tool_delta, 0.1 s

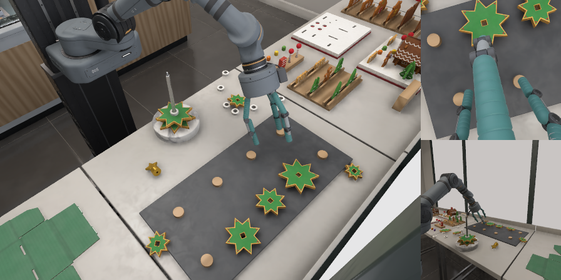R 163 634 540, 30 85 -43, -41 -29 -86, 95. Base. Camera 725, -3 77 64, 100 3 0

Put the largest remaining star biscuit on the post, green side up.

R535528533500510497500 B500500500
